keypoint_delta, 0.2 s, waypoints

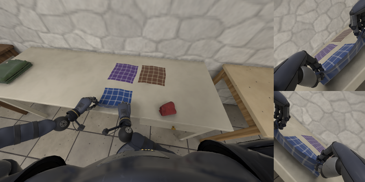R -100 584 271, -9 84 54, -14 -55 82, 0, tips 15 41 124, 21 53 126, 4 55 125, -13 49 121, -27 51 109. L -289 584 300, 24 83 50, -37 55 -75, 0, tips 16 -41 123, 21 -55 125, 4 -56 125, -13 -52 121, -27 -54 109. Base. Head -5 55. Camera 1454, 0 82 57, 100 0 0

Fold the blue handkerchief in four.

R505479537502507487500504495t501506498i500494498m500498499r500500500l500500500 L507480536495505491496507492t500494498i500504499m500500500r500501500l500501500 B500500500 E502500
